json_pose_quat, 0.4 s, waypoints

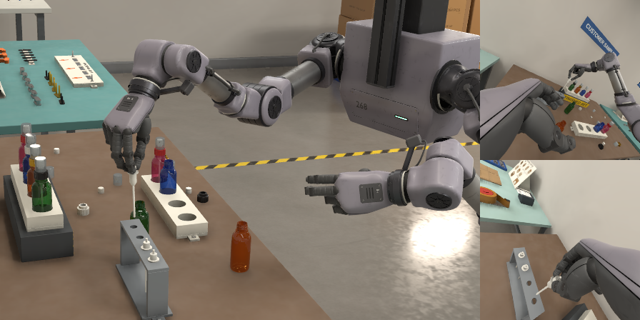R 751 -89 245, 1 5 -100, 95 32 3, 5, tips 15 36 124, 21 57 125, 5 54 124, -12 43 56, -28 41 51. L 501 203 251, -26 -90 -34, -96 27 0, 62, tips 15 -9 125, 24 -85 125, 5 -86 125, -11 -40 66, -27 -37 60. Base. Camera 1552 1077 787, -64 -69 -35, -74 67 5
{"right": {"position": [0.751, -0.089, 0.245], "rotation": [0.011, -0.581, -0.814, -0.025], "gripper": 0.005, "thumb": [0.015, 0.036, 0.124], "index": [0.021, 0.057, 0.125], "middle": [0.005, 0.054, 0.124], "ring": [-0.012, 0.043, 0.056], "little": [-0.028, 0.041, 0.051]}, "left": {"position": [0.501, 0.203, 0.251], "rotation": [0.459, 0.494, -0.653, 0.345], "gripper": 0.062, "thumb": [0.015, -0.009, 0.125], "index": [0.024, -0.085, 0.125], "middle": [0.005, -0.086, 0.125], "ring": [-0.011, -0.040, 0.066], "little": [-0.027, -0.037, 0.060]}, "base": [0.000, 0.000, 0.000]}

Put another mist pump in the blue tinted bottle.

{"right": {"position": [0.715, -0.182, 0.252], "rotation": [0.027, -0.581, -0.810, -0.074], "gripper": 0.000, "thumb": [0.017, 0.050, 0.119], "index": [0.020, 0.046, 0.121], "middle": [0.005, 0.051, 0.123], "ring": [-0.012, 0.042, 0.056], "little": [-0.027, 0.040, 0.052]}, "left": {"middle": [0.005, -0.085, 0.125], "little": [-0.027, -0.037, 0.059]}}
